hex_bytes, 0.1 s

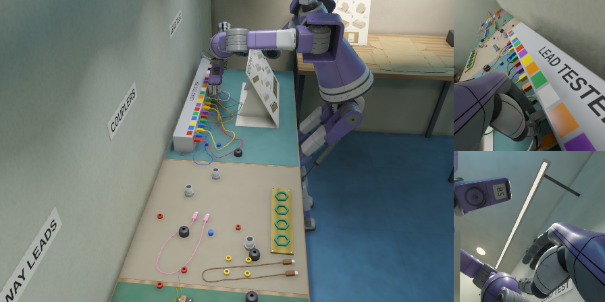R -5 702 1883, 4 -3 -100, 4 -100 4, 22, tips 15 28 124, 24 66 125, 6 65 125, -10 40 66. L -69 915 1651, 0 100 1, 11 -1 99, 9, tips 17 -34 125, 21 -60 126, 4 -57 124, -10 -40 66. Base. Camera 966, 0 60 80, 100 1 0

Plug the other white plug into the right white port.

800800800800800800C30800800800800800800800800800800800800800800800800800800FFF80D7E17FD8008197FB8028217F7800800800800800800
